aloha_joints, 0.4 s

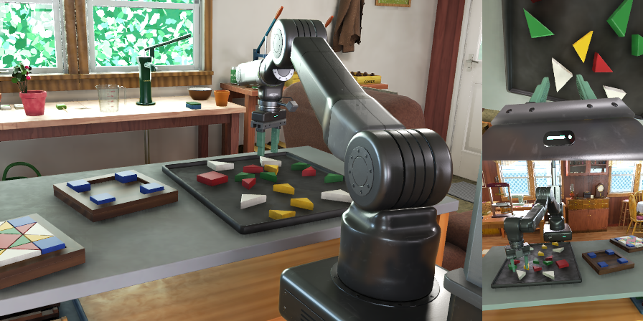R joints 13 74 24 0 82 -33, 778 -231 915, 0 1 -100, -34 94 1, 53. Torso joints 496. Base. Camera -445 548 1278, 84 -47 -26, -48 -87 2
[0.226, 1.296, 0.417, 0.005, 1.431, -0.569, 0.48, 0.496, 0.000, 0.000, 0.000]

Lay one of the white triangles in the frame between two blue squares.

[0.223, 1.293, 0.426, 0.003, 1.424, -0.566, 0.48, 0.496, 0.000, 0.000, 0.000]
